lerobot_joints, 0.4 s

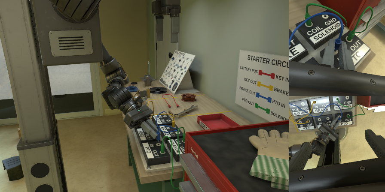R joints 140 26 -115 141 -54 27 -156, 343 -177 420, 0 0 -100, 0 -100 0, 110. L joints 29 6 -108 104 35 -49 26, 301 -175 80, 47 -72 -52, -84 -55 0, 11. Torso joints 875. Base. Camera 54 -879 454, 27 92 -29, 96 -29 -3
{"right_j1.pos": 140.4, "right_j2.pos": 26.1, "right_j3.pos": -115.1, "right_j4.pos": 141.2, "right_j5.pos": -54.3, "right_j6.pos": 27.4, "right_j7.pos": -156.0, "right_grip.pos": 100, "left_j1.pos": 29.3, "left_j2.pos": 6.1, "left_j3.pos": -107.5, "left_j4.pos": 103.6, "left_j5.pos": 35.2, "left_j6.pos": -48.6, "left_j7.pos": 25.9, "left_grip.pos": 10, "t1.pos": 874.6, "forward.pos": 0.0, "left.pos": 0.0, "turn_left.pos": 0.0}

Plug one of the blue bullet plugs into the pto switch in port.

{"right_j1.pos": 140.4, "right_j2.pos": 26.0, "right_j3.pos": -115.1, "right_j4.pos": 141.2, "right_j5.pos": -54.3, "right_j6.pos": 27.5, "right_j7.pos": -156.0, "right_grip.pos": 100, "left_j1.pos": 28.7, "left_j2.pos": 6.0, "left_j3.pos": -107.5, "left_j4.pos": 101.6, "left_j5.pos": 34.6, "left_j6.pos": -46.8, "left_j7.pos": 26.7, "left_grip.pos": 0, "t1.pos": 874.7, "forward.pos": 0.0, "left.pos": 0.0, "turn_left.pos": 0.0}
